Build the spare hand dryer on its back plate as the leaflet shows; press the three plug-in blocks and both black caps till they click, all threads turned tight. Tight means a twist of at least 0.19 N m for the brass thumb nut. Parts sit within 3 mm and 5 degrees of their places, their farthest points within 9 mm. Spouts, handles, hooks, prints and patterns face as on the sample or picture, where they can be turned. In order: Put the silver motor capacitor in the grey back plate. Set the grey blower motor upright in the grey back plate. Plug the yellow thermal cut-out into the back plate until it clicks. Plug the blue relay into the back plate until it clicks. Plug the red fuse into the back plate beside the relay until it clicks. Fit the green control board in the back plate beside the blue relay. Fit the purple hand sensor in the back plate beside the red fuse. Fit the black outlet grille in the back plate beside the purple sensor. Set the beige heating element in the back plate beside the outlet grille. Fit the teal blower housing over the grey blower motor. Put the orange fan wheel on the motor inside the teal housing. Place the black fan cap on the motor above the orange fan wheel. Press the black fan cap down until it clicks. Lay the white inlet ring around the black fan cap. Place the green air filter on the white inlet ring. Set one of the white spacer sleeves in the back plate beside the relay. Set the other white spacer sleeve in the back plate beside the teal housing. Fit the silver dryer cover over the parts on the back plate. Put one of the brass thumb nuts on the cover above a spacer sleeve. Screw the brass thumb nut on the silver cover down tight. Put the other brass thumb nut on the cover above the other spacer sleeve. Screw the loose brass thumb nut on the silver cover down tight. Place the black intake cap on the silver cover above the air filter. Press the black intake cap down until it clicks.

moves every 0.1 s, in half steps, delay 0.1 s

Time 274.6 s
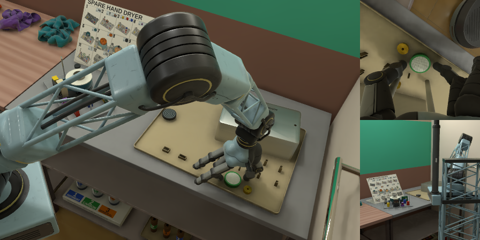C546 R562733418500600500400500495066t500454676i530625657m500544678r470624657e502580365

hold
Rt500502500m500498500
Rt500505500m500495500
hold
Rt500505500
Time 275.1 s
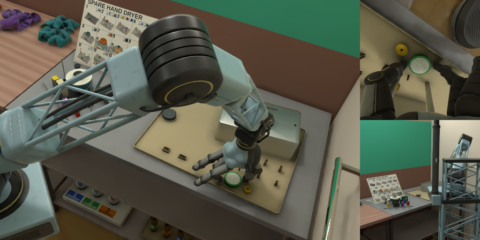C546 R561734418499600500400499495065t500455676i530625657m500543678r470624657e503581365

Rt500506500m500495500
Rm500495500
Rt500506500m500495500
Rt500506500m500495500
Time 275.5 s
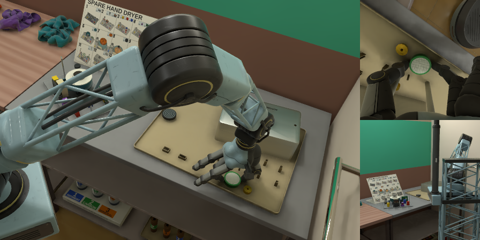C546 R561734418500600500400500495055t500461676i530625657m500539678r470624657e503581365

Rt500502500m500498500
Rt500504499i500497503m500493499r500498502
Rt500506498i500493506m500489498r500493506
Ri500493506
Rt500506498i500492506m500489498r500492506
Ri500492506r500492506
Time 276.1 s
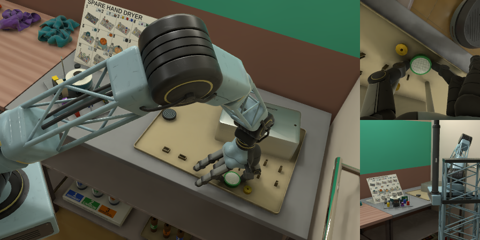C546 R561734418500600500400500495052t500463676i530619661m500538678r470619661e503581365

Rt500506499i500492506r500492506
R500498500i500492505r500492505
R500482500i500492505r500492505
R500464500i500492505r500492505
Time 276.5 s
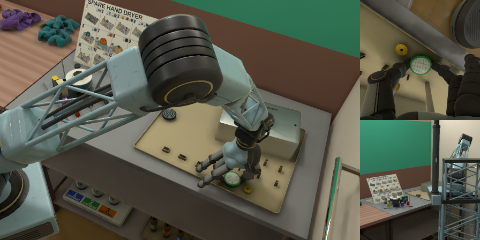C546 R561734418499600500400499495052t500463676i530610668m500538678r470610668e503581365

R499444502i500492505r500492505
R497434503i500492505r500492505
R488418509
R477404515
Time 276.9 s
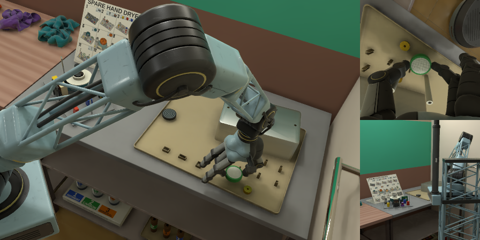C546 R561724418500600500400500495052t500463676i530601674m500538678r470601674e498575363

R460402528500502500500
R444414543i500501499
R427438554499502502500
R418456561499502502500
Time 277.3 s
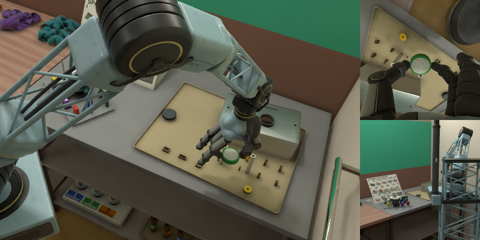C546 R554705424500600500400500496052t500463676i530598676m500538678r470598676e487563363

R411476563i500498500r500501499
R408488566499502502500
R407498568i500496501r500500499
R407500568499502502500i500498501r500498500
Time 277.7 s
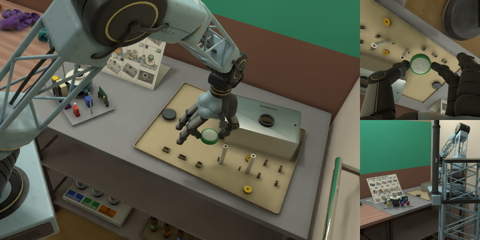C546 R536699436500600500400500498052t500463676i530597675m500538678r470598675e477555370

R407500568r500497501
R407500568502502501500
R407500568502502501500
R406500566501502503500
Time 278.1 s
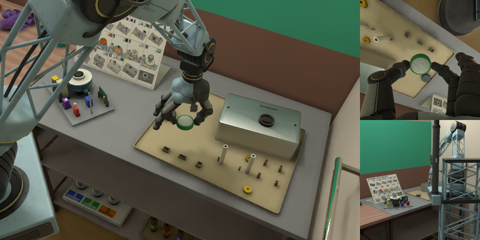C546 R517699450500600500400500499052t500463676i530595676m500538678r470596676e471551379

R405500567501502503500
R407500568
R407498568500502500500
R405498567
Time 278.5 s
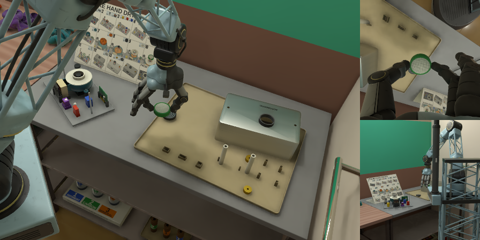C546 R497699464500600500400500501052t500463676i530595676m500538678r470595676e465549387

R407500568499502502500
R407500568501502503500
R408500566502504501500
R406500566
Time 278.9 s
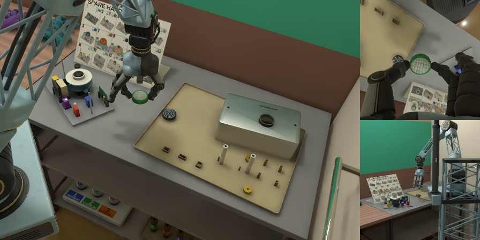C546 R478699477499600500400499502052t500463676i530595676m500538678r470595676e459549397

R405500567
R407500568501502503500
R408500566
R408498566
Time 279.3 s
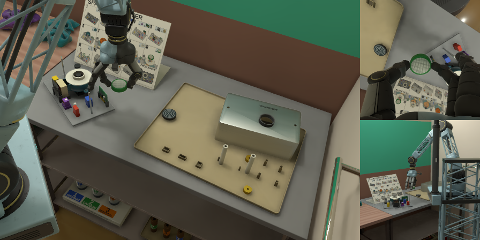C546 R459699491500600500400500504052t500463676i530595676m500538678r470595676e454550408

R407500568500502500500
R405502567
R408506564502502501500
R412510561502502501500
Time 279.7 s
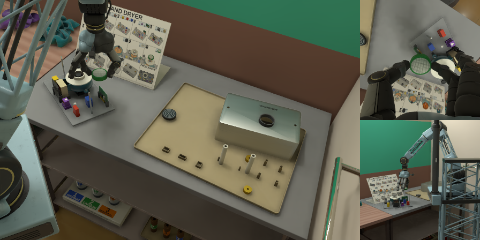C546 R440700505500600500400500506052t500463676i530595676m500538678r470595676e449553419

R419524560
R426536556502502501500
R448546536
R470546519
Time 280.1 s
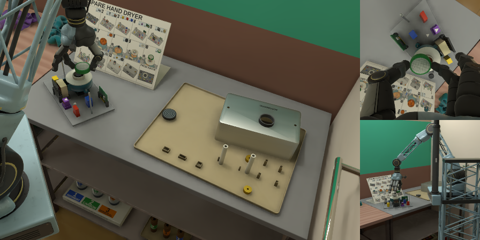C546 R423704517499600500400500507052t500463676i530595676m500538678r470595676e443558432

R492530505
R497512501
hold
hold
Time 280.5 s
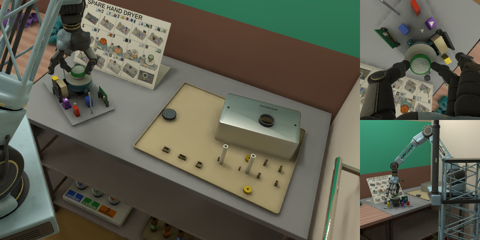C546 R419711519499600500400499508052t500463676i530595676m500538678r470595676e442562438

R500504500
R498508499501500503500
R498510499
R501508498
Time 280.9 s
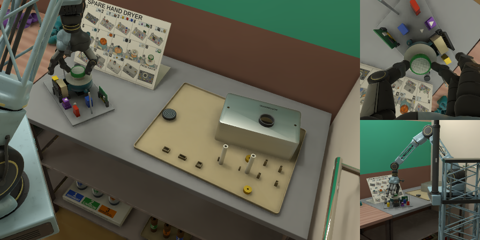C546 R418711519499600501400499508052t500463676i530595676m500538678r470595676e443562438

R498510499
R498510499
hold
hold
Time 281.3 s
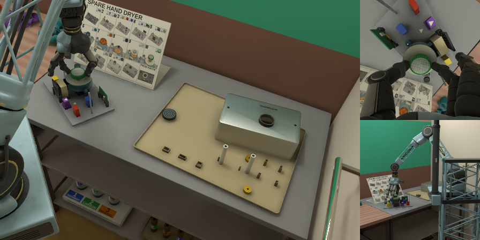C546 R418713519498600501400498508052t500463676i530595676m500538678r470595676e443563439

R501500498
hold
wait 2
R500502500
hold
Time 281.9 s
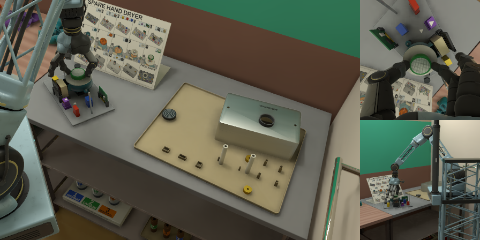C546 R418714519498600501400498508052t500463676i530595676m500538678r470595676e443563439

R500502500
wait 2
Rt500503500m500494499
Rt500499500m500499500
Rm500501500
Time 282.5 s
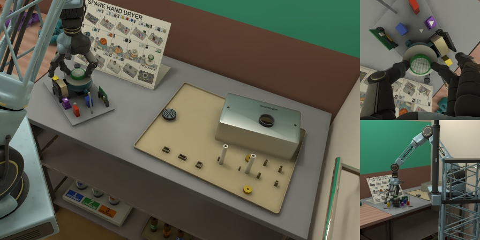C546 R418714519498600501400498508052t500462676i530595676m500538678r470595676e443564439

hold
Rt500499500m500501500
Rm500501500
Rt500495500m500504500
Rt500496500
Rt500495500i500507497r500507497
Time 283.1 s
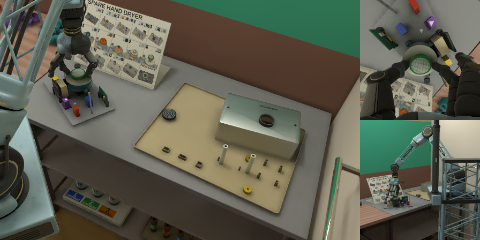C546 R418714519498600501400498508059t500459676i530595676m500541678r470595676e443564439

Rt500497500i500516491m500500499r500518490
R500490500i500517491m500499500r500520488
R500472500i500516490r500517488
R500466500i500515489r500513490
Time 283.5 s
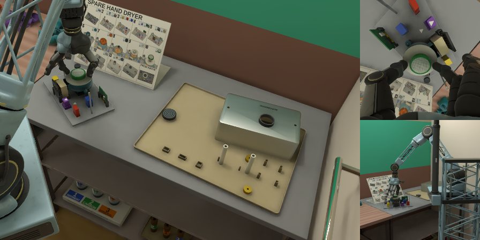C546 R418713519498600501400498508063t500456676i530610668m500542678r470612667e443563439

R501478498i500511491r500510493
R500494500498500499500i500508493
R500500500
Ri500502498r500501499
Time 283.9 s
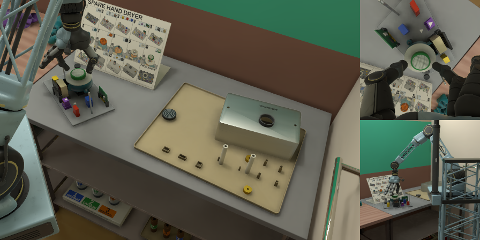C546 R418709519498600501400498508063t500456676i530623658m500542678r470624658e443561437

R503490497t500504500m500496500
R508474495t500507500i500501499m500493500
R530464481500504500500t500510500m500490500
R561470463500508500500t500512500m500489500
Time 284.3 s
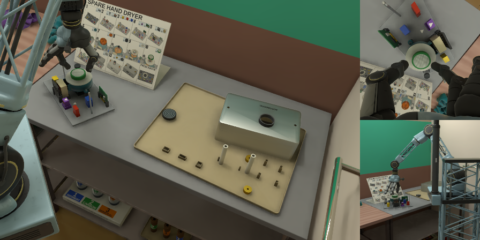C546 R419706519498600501400498508055t500460676i530624657m500538678r470624657e443560435

R586482446499510502500t500512500m500488500
R597492440499512502500t500504499i500500501m500495499
R600496437500512500500t500513496i500496503m500481494r500495504
R600498437500512500500t500502500i500500501m500498500r500501500
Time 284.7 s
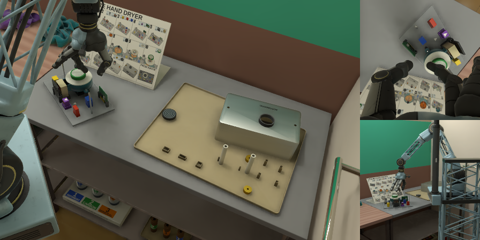C546 R437703508498600501401498515033t500470676i530625657m500526678r470624657e448555424

R600498437500512500500t500502500m500498500e523484449
R600500437500512500500t500510498i500497503m500487496r500497502e522486451
R599500438500512500500t500499501i500501499m500502501r500501499e524490453
R600500437499512502500t500502500i500501500m500498500r500501500
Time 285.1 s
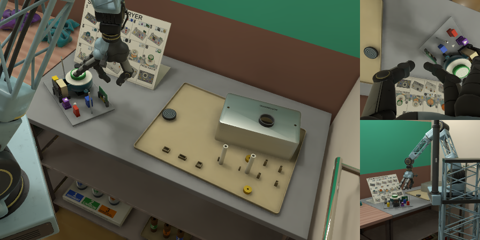C546 R457702495498600502403497523014t500478674i530622659m500515675r470622659e453552413

R600500437499514502500t500496502i500503498m500509504r500503498
R599500438500514500500m500505502
R599500438498512499500
R599500438498512499500
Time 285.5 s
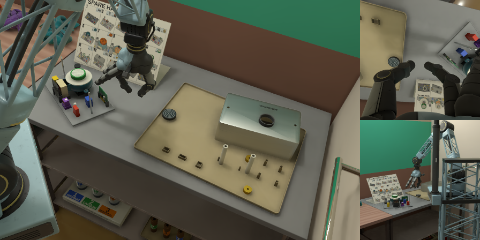C546 R477702483497600502406496533023t500475676i530624657m500522678r470625657e459551404

R602500437500512500500
R600500437500512500500
R600500437500512500500
R599500438500512500500
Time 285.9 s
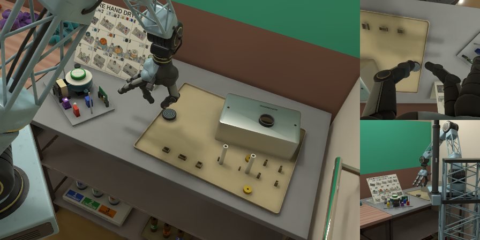C546 R498702470496600502409496540024t500475676i530625657m500522678r470625657e466552395

R599500438500512500500
R600500437498512499500
R600500437498514499500
R599500438500512500500
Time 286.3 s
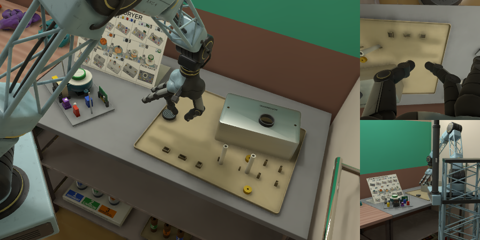C546 R519703458496600502412495548024t500475676i530625657m500522678r470625657e472554387

R597500438500512500500
R597502438500512500500
R596504441500512500500
R593506443500512500500
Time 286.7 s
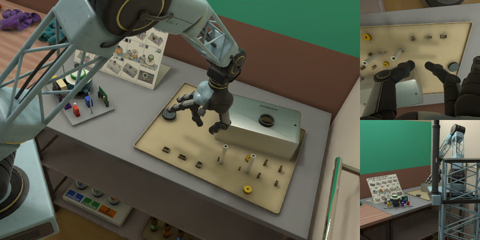C546 R539703445495600503417494555024t500475676i530625657m500522678r470625657e480558380

R578514450498510499500
R554526464498506499500
R530526481499504497500
R511516493501502498500
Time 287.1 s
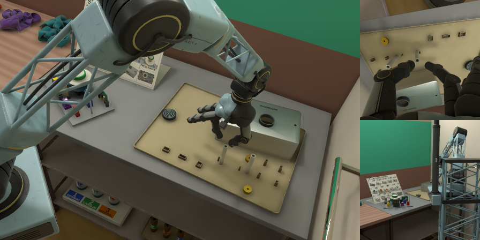C546 R553707436495600503420494560024t500475676i530625657m500522678r470625657e487564376

hold
hold
hold
hold
R499520502
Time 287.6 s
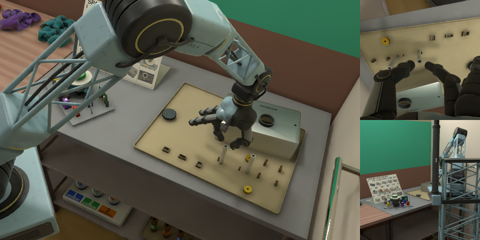C546 R554708436495600503421495561024t500475676i530625657m500522678r470625657e488565376

R501540503
R502550501
R503544499
R499526497
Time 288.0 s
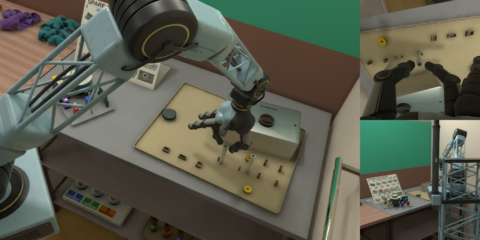C546 R554714437495600503421494561024t500475676i530625657m500522678r470625657e491568377

hold
hold
hold
hold
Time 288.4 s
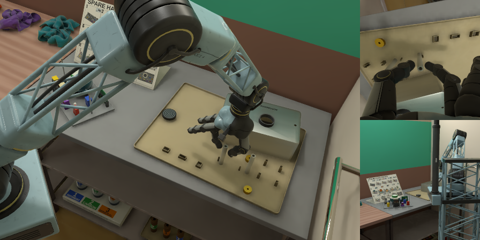C546 R554717436496600503421495561024t500475676i530625657m500522678r470625657e493570378

Rt500502500m500498500
Rt500505500m500495500
hold
Rt500505500m500495500
Rt500505500m500495500
